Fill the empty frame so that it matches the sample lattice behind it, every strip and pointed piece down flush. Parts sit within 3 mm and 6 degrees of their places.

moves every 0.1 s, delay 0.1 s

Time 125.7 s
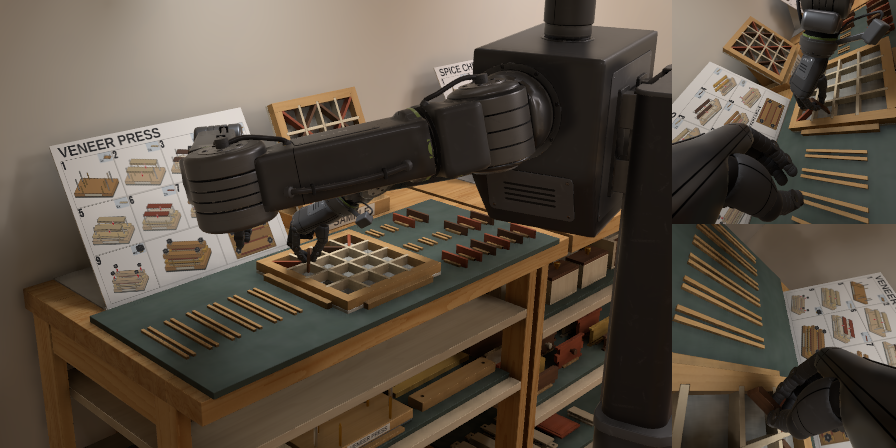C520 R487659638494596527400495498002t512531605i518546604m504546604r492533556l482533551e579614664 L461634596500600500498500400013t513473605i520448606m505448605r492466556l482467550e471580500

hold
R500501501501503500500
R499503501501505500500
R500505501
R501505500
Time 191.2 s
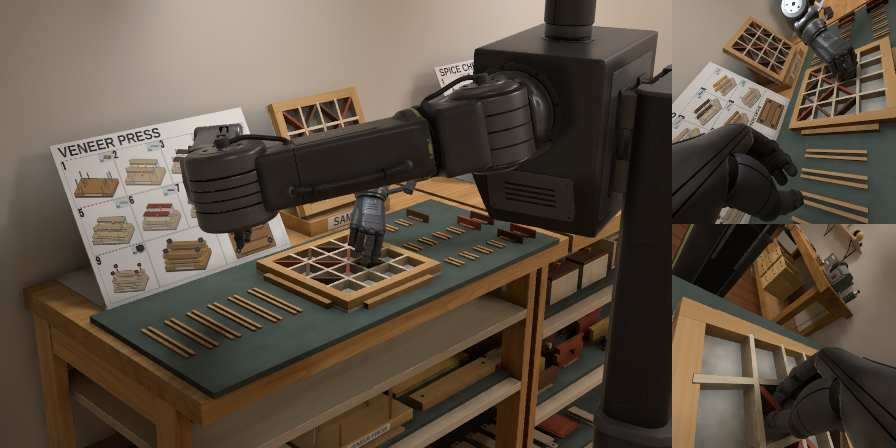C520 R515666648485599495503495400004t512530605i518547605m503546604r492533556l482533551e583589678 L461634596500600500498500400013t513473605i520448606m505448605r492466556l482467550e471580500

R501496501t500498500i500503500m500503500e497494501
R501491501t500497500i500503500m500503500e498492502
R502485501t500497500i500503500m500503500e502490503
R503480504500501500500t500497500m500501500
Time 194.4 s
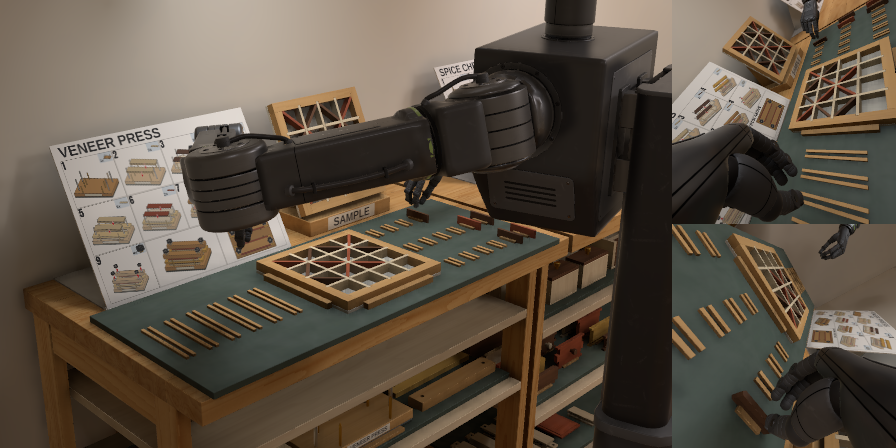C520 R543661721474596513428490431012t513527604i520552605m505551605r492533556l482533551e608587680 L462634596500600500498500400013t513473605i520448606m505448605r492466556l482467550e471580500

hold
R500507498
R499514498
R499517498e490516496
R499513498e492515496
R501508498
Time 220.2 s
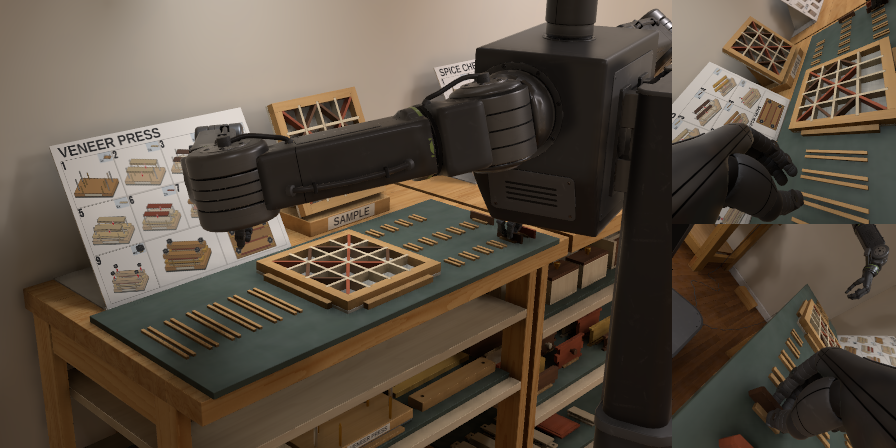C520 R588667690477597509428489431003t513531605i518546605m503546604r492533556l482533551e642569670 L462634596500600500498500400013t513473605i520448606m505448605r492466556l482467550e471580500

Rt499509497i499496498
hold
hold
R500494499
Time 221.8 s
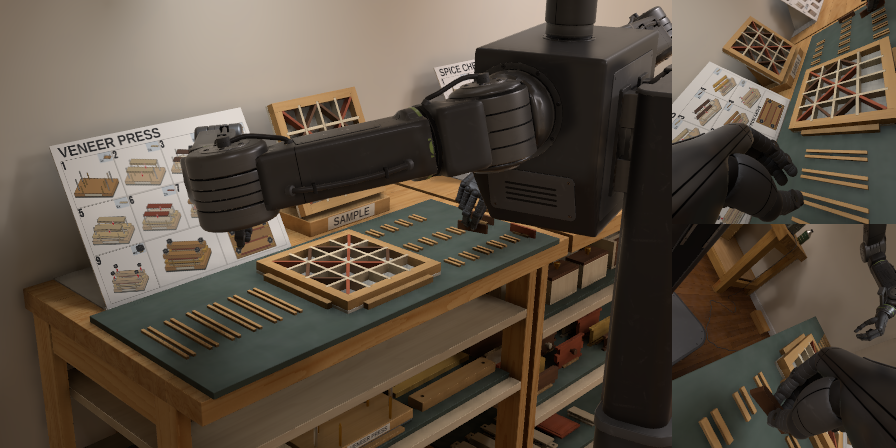C520 R564655670473596506450491414002t512532605i517546604m503546605r492533556l482533551e639568672 L462634596500600500498500400013t513473605i520448606m505448605r492466556l482467550e471580500

R453499458502487502500
R453499458502487502500
R453499459502487502500e454518515
R453499459502487502500e449515514
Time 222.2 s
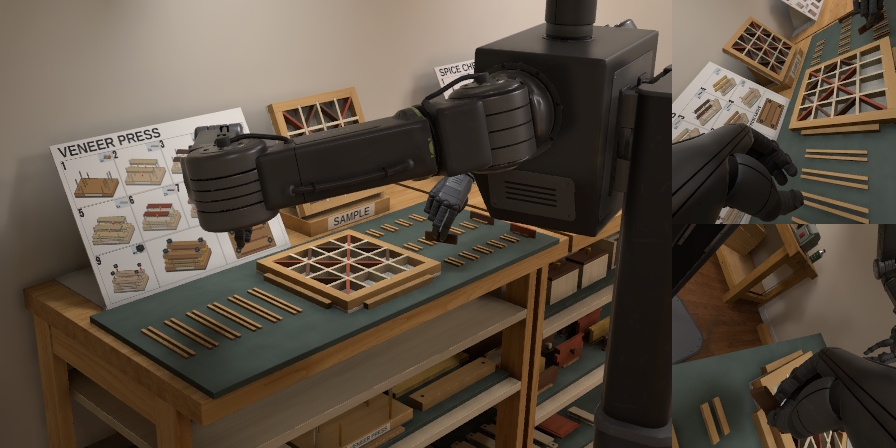C520 R547656656471596503465492407002t512532605i517546604m503546605r492533556l482533551e628575677 L462634596500600500498500400013t513473605i520448606m505448605r492466556l482467550e471580500

R453498459502487502500
R453500459502486502500
R455502459501486502500
R458505463501487502500
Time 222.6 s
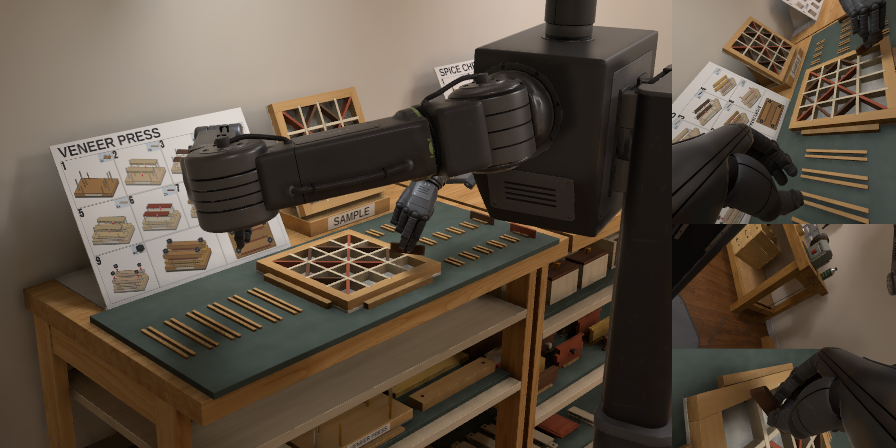C520 R530656642469595501480494402002t512532605i517546604m503546605r492533556l482533551e609580681 L461634596500600500498500400013t513473605i520448606m505448605r492466556l482467550e471580500

R464507468502488502500
R473507476502489501500
R483505483501491501500
R491503490
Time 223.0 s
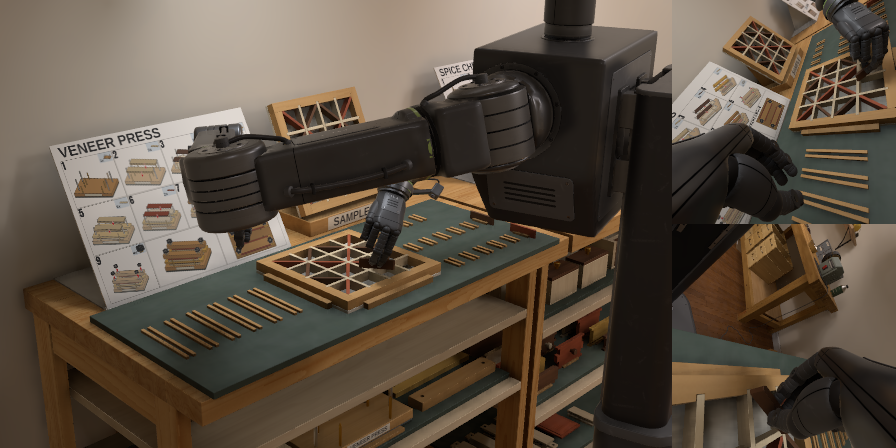C520 R517658631468595497495496400002t512532605i517546604m503546605r492533556l482533551e592586681 L461634596500600500498500400013t513473605i520448606m505448605r492466556l482467550e471580500

hold
hold
hold
hold
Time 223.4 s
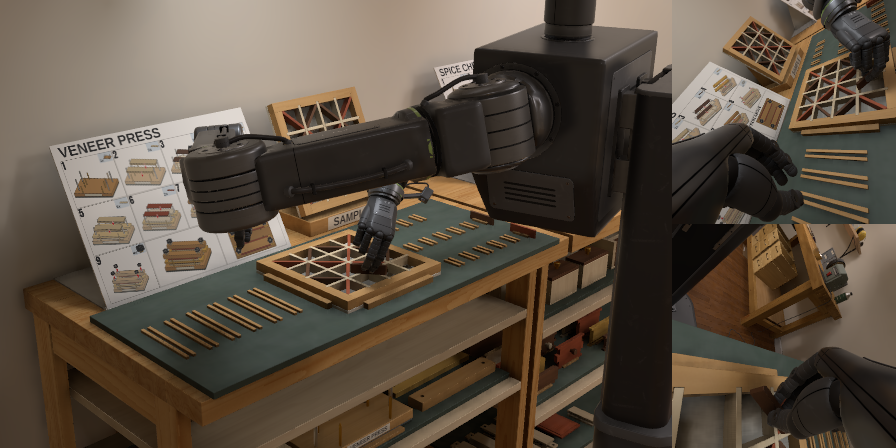C520 R514659628467594496500496400002t512532605i517546604m503546605r492533556l482533551e588587680 L461634596500600500498500400013t513473605i520448606m505448605r492466556l482467550e471580500

hold
R501499500
R502499501
hold
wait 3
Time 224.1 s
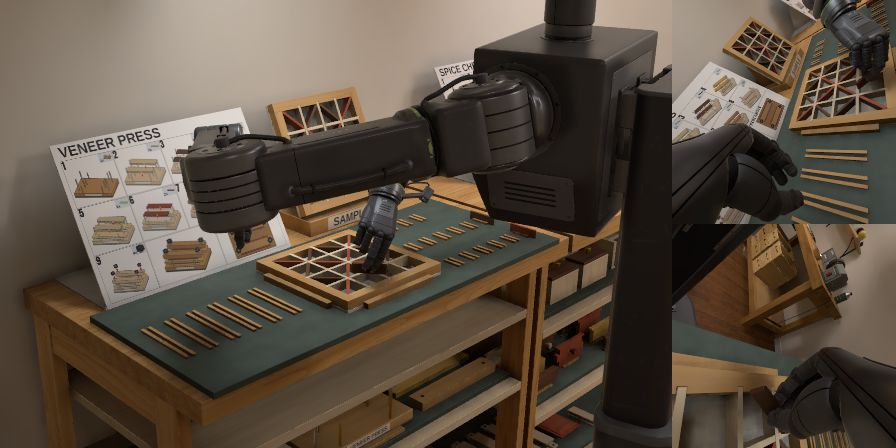C520 R515659629467594496500496400002t512532605i517546604m503546605r492533556l482533551e588587680 L461634596500600500498500400013t513473605i520448606m505448605r492466556l482467550e471580500

R501502500500499503500
R501504501499499505500
R501505501499499505500
R501505500
R502505500
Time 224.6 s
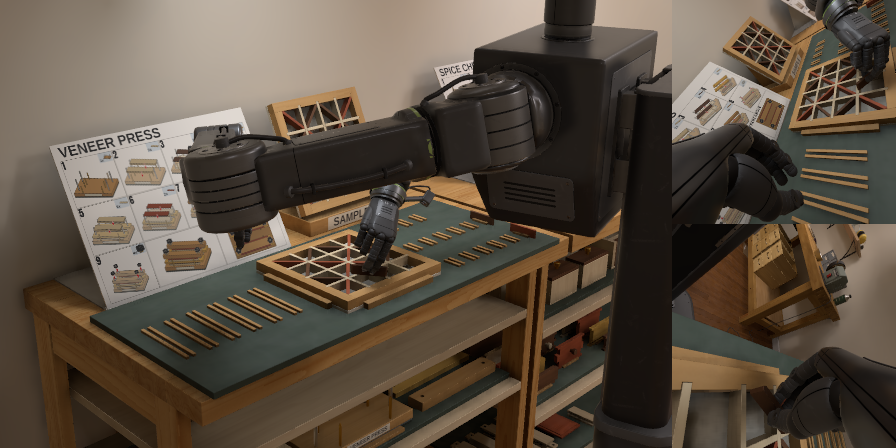C520 R515660629463593495501495400002t512532605i517546604m503546605r492533556l482533551e590588680 L461634596500600500498500400013t513473605i520448606m505448605r492466556l482467550e471580500

R502504500
R502503500
R502503499
R501504498500500499500e494500499
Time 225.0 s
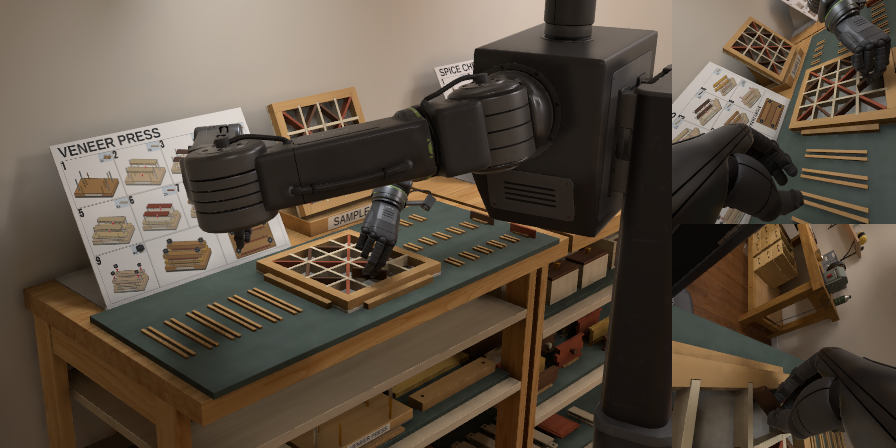C520 R515662629463593495501495400002t512532605i517546604m503546605r492533556l482533551e590589680 L461634596500600500498500400013t513473605i520448606m505448605r492466556l482467550e471580500

R500505498500500497500t500506498i501497500m501496498
R499506499500500495500t501509497
R499506500500500494500t501510497
R499506500500500494500t501511496i500495498
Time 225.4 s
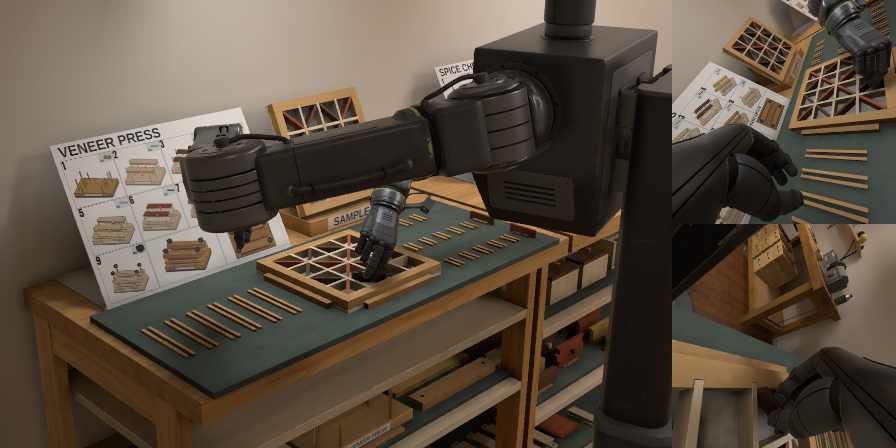C520 R515664629465594494501494400002t512531605i518546605m504546605r492533556l482533551e588589679 L461634596500600500498500400013t513473605i520448606m505448605r492466556l482467550e471580500

R499506500500500495500
R500504499i499496498
hold
hold
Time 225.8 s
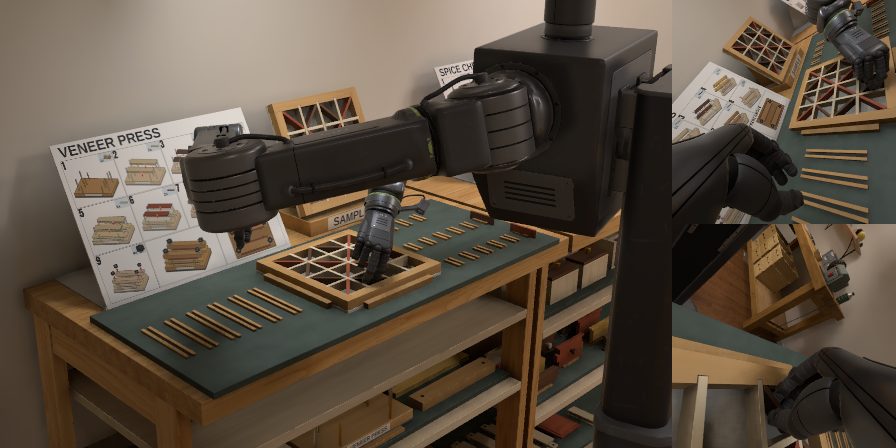C520 R514666629471596494501494400002t512532605i519546605m504546605r492533556l482533551e585590679 L461634596500600500498500400013t513473605i520448606m505448605r492466556l482467550e471580500

hold
Rt500505498i500498499m500498499
Rt500499500i501500500m500499500
R501500500i500501500m500501500
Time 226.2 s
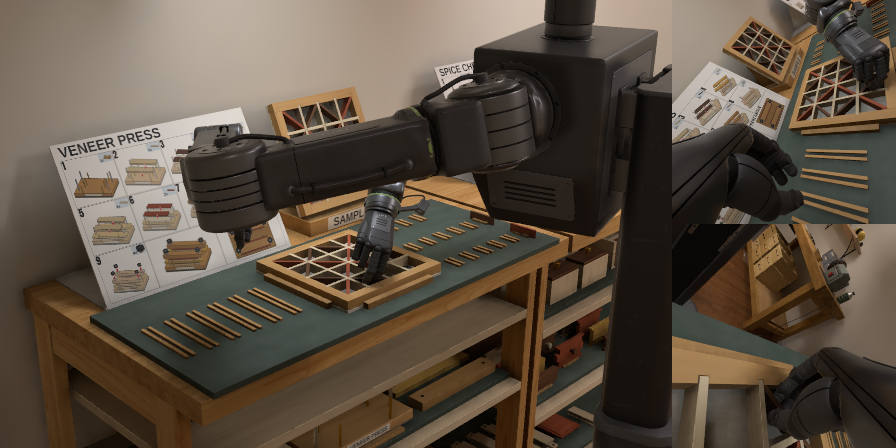C520 R515666629471596494501494400002t512532604i518547605m504546605r492533556l482533551e585590679 L461634596500600500498500400013t513473605i520448606m505448605r492466556l482467550e471580500

R501499501t500499500i500502500m500502500
R501495501t500499500i500503500m500503500
R501491500t500497500i500504500m500503500
R502485501
